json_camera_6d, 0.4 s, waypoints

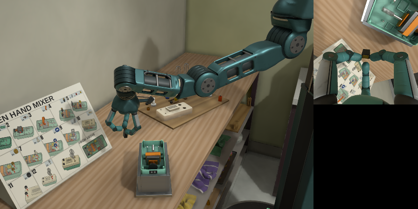R -121 96 1030, -14 88 45, -10 44 -89, 17, tips 0 -19 137, 17 10 137, -10 6 132. Base. Camera 702, -1 -89 -45
{"arm": {"position": [-0.121, 0.096, 1.030], "rotation": [0.984, 0.174, -0.028, -0.104, 0.442, -0.891], "gripper": 0.017, "thumb": [0.000, -0.019, 0.137], "index": [0.017, 0.010, 0.137], "middle": [-0.010, 0.006, 0.132]}, "base": [0.000, 0.000, 0.000]}

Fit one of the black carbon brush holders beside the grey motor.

{"arm": {"position": [-0.070, 0.123, 0.978], "rotation": [0.913, -0.157, 0.377, 0.406, 0.451, -0.795], "gripper": 0.002, "thumb": [0.000, -0.015, 0.133], "index": [0.012, 0.002, 0.132], "middle": [-0.010, 0.006, 0.132]}, "base": [0.000, 0.000, 0.000]}
